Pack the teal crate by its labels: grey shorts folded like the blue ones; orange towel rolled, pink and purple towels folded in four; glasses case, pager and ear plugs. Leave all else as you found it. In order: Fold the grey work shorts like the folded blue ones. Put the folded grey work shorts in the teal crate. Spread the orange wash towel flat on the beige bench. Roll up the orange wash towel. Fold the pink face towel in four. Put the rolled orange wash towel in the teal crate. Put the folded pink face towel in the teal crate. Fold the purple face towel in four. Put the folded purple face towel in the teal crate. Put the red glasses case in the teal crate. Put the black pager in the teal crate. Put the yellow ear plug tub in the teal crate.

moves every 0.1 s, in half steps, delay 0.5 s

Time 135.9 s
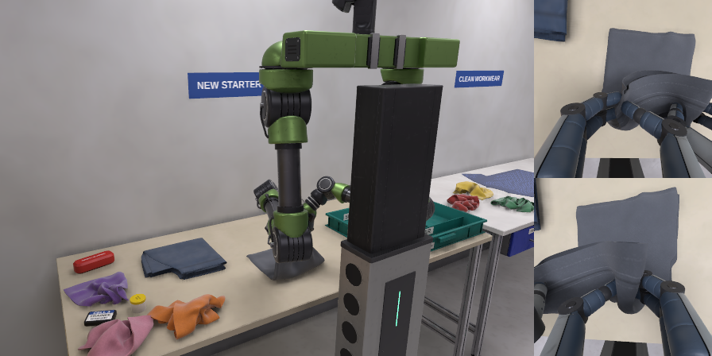C516 R528662618478595520584508554001t500492641i512509644m488510644e621613560 L506656606491596528586494550000t500506640i512490644m488490644e513613497

R467518543 L462524547498500500500
R467522543496500498500 L462526549496500500500
R467524543496500498500 L462528547496500498500
R467524541496500498500 L464528549496500498500
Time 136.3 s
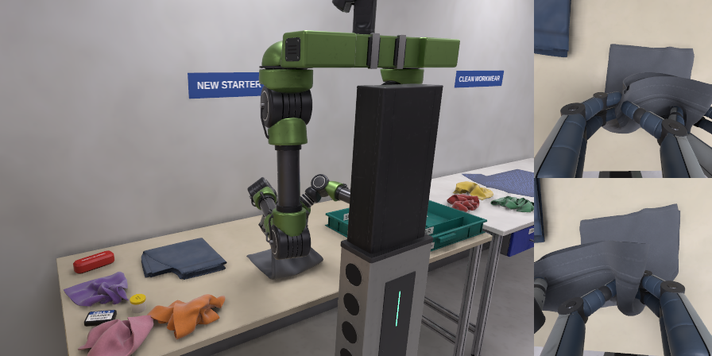C516 R524662624477595522584508554001t500492641i512509644m488510644e616614564 L500656613490595529586493550000t500506640i512490644m488490644e513614504

R467522541496500498500 L462528547496500498500
R467522541496500498500 L464528547496500498500
R467522543496500498500 L462528547
R469524543496500498500 L464528547496498498500
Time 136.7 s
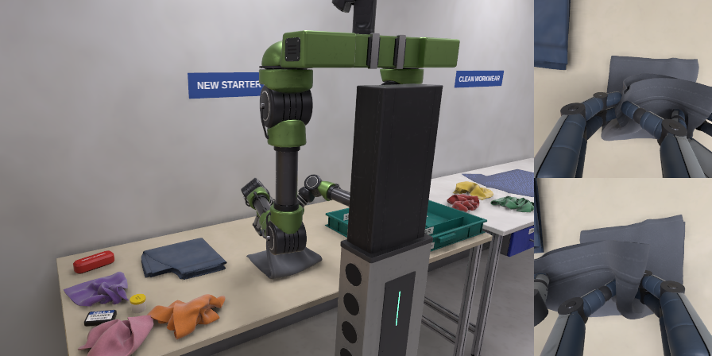C516 R517666632478595520584509554001t500492641i512509644m488510644e607615571 L493661622491596528586494550000t500506640i512490644m488490644e510616516

R473526539496500498500 L469530543496498496500
R477528533494500496500 L473534537494500496500
R479530529494500496500 L477536531494500496500
R479530527492500496500 L479536529492500496500
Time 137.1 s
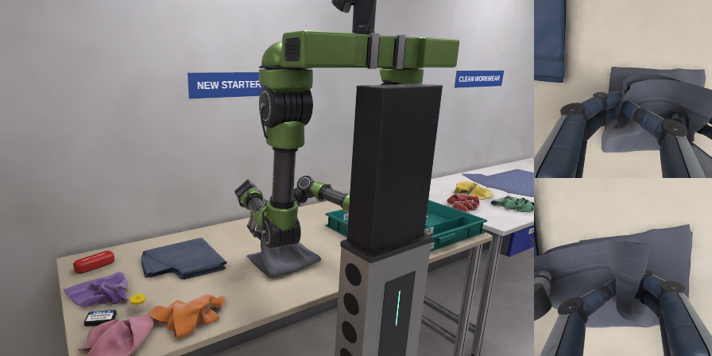C516 R512669638479596517584509554001t500492641i512509644m488510644e602616577 L488665629492596526586494550000t500506640i512490644m488490644e507615523

R479530527492500496500 L479534529492500496500
R481530527492502496500 L479534529492500496500
R481530527492500496500 L479536529492500496500
R481530527492500496500 L479536529492500496500
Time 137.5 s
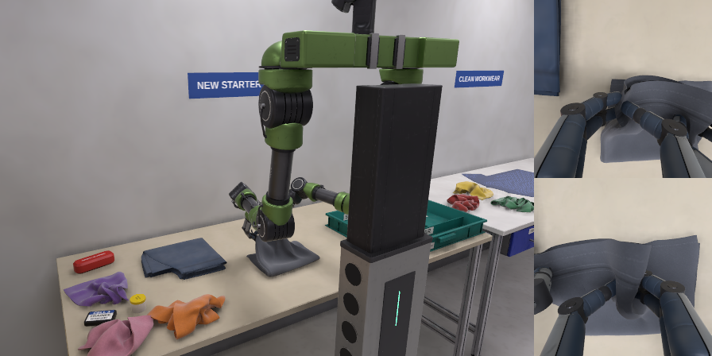C516 R507675645481597514584509554001t500492641i512509644m488510644e593614585 L482671636494597522586493550000t500506640i512490644m488490644e502614535

R481530527492500496500 L481536529494500496500
R481530527492500496500 L481536529494500496500
R481530527494500496500 L479536529492500496500
R481528525494500496500 L479534527492500496500
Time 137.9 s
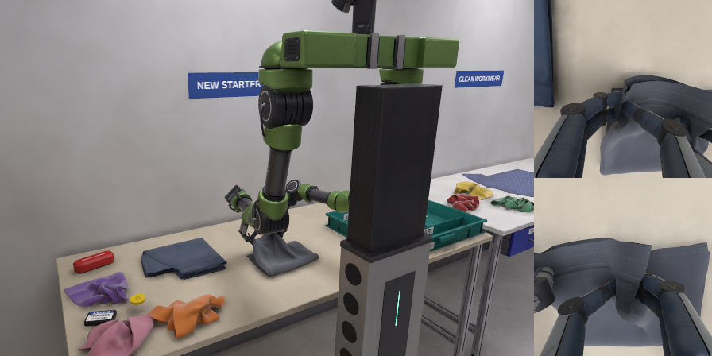C516 R504679649483598510584509553001t500492641i512509644m488510644e589613590 L479677641497598518586494551000t500506640i512490644m488490644e500612541

R487520518 L485522520
hold
hold
R502498498500500500500
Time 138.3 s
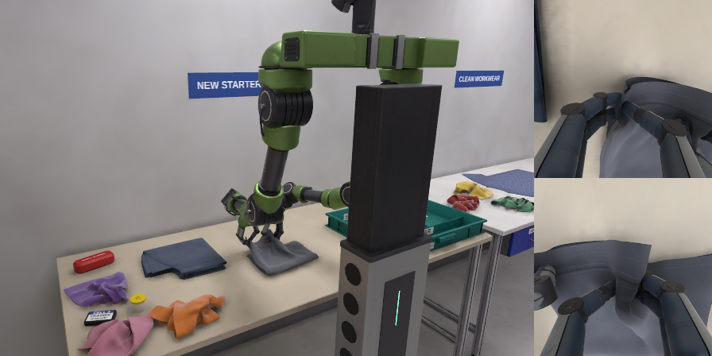C516 R501685654486599505585509553001t500492641i512509644m488510644e580609599 L476684646499599514586494551000t500506640i512490644m488490644e494608553

hold
hold
R500498500
L500500500
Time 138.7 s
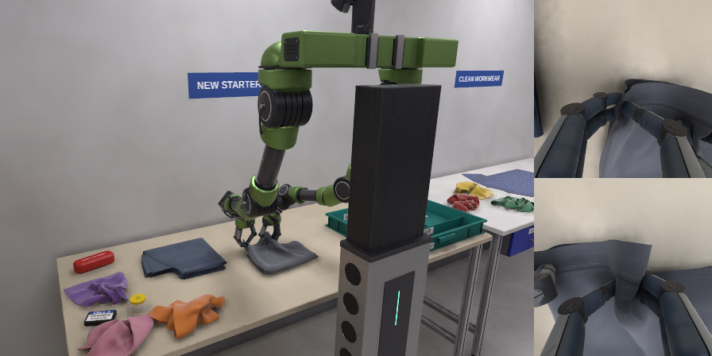C516 R499688657488599503585509552001t500492641i512509644m488510644e577607603 L474687649501599511586494551000t500506640i512490644m488490644e491605558

R498504502496500498500 L498508502498500498500
R498512504492500496500 L498516504492500496500
R496518506490500494500 L496526508490500494500
R496520506488500492500 L494530510488500492500
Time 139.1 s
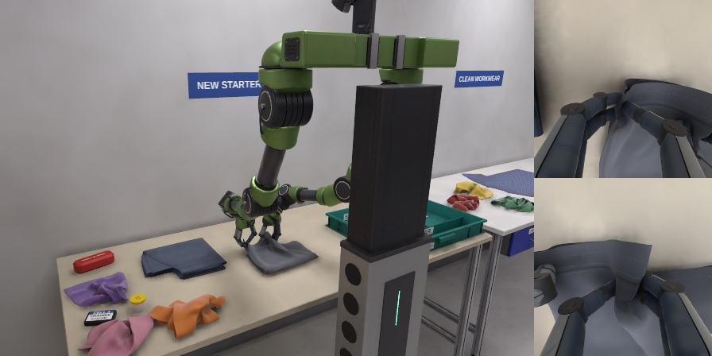C516 R499688657488599503585509552001t500492641i512509644m488510644e577607604 L474687649501599511586494551000t500506640i512490644m488490644e491605558

R498516506490500494500 L496522508490500494500
hold
L502502498
hold
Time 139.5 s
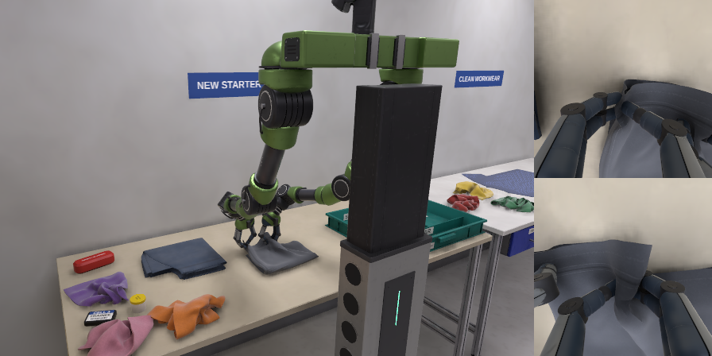C516 R499689657489599501585509552001t500492641i512509644m488510644e575606605 L473689649502600509586494551000t500506640i512490644m488490644e490603560

R502498496 L502498496
hold
hold
hold
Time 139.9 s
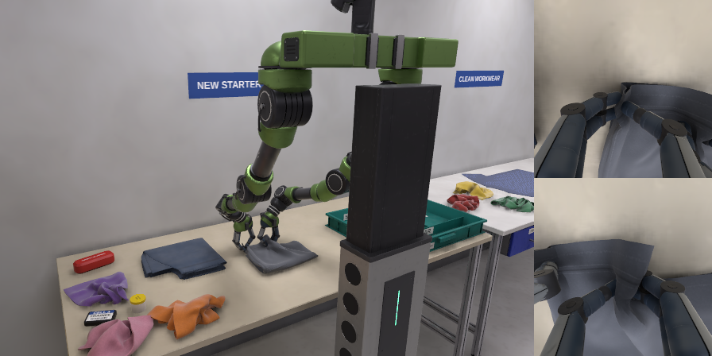C516 R498692658492600496585509552001t500492641i512509644m488510644e571602611 L472693651505600504585493552000t500506640i512490644m488490644e486597570

R504498500t500522487i500481491m500480491 L500496498t500481489i500519491m500519491
R508496502t500513494i500489495m500488495 L498494496t500484492i500516493m500516493
R512494504t500495502i500505501m500504501 L498494494t500490496i500511496m500511496
R514494504t500489504i500510502m500508502 L496492494t500503502i500499500m500499500
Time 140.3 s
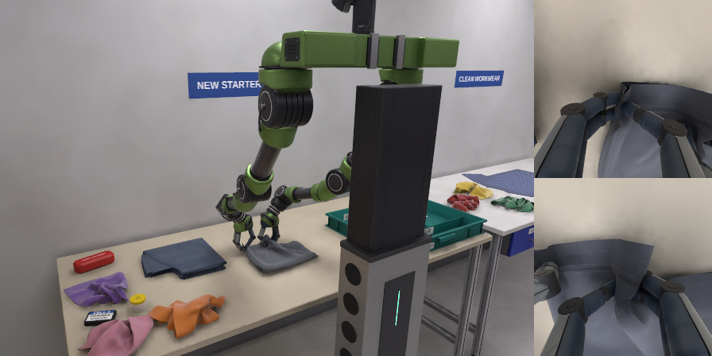C516 R498692658492600496585509552001t500492641i512509644m488510644e571602611 L473693651505600504585493551000t500506640i512490644m488490644e486596570

R514494506t500478504i500519502m500519502 L496494494t500518505i500486502m500487502
R514494506t500488503i500510502m500509502 L496494494t500513505i500491502m500492502
R514494506t500489501i500511501m500511501 L496494494t500519503i500485501m500485501
R514492504t500487500i500513500m500513500 L496490494t500506500i500496500m500496500
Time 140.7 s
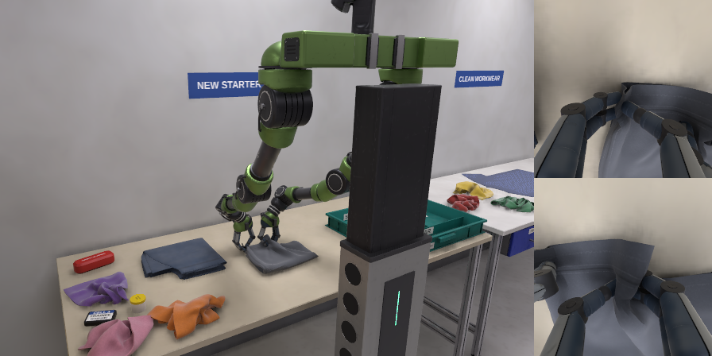C516 R499692658492600496585509552002t500491642i512509644m488510645e571602611 L472692651505600504585493551000t500506641i512490645m488490645e486596570

R516482507t500487500i500513500m500514500 L494480490t500510500i500490500m500490500
R520470509t500491499 L495470484t500502500i500497500m500497500
R522462509 L493460482t500508500i500491500m500491500
R524460507 L493458480t500503500i500496500m500496500
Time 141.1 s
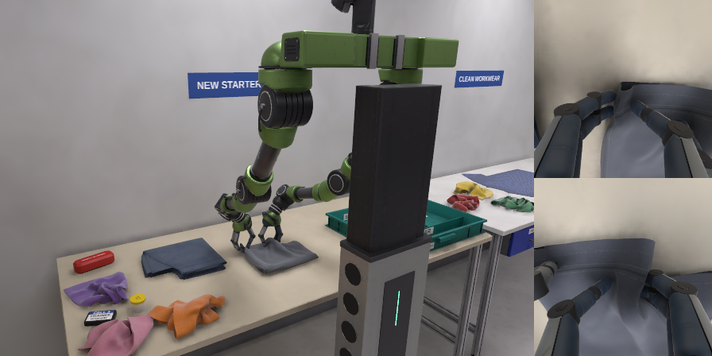C516 R501691660492600496585509552034t500474646i512525647m488525647e572603611 L471692650505600504585493551025t500522646i512479647m488479647e486597568

R524460507 L493456482t500507500i500493500m500493500
R526458509m500499499 L497456480
R536454501506500500500m500499500 L509452470502500504500
R548448494510500500500t500501501i500499500 L523446461506500508500
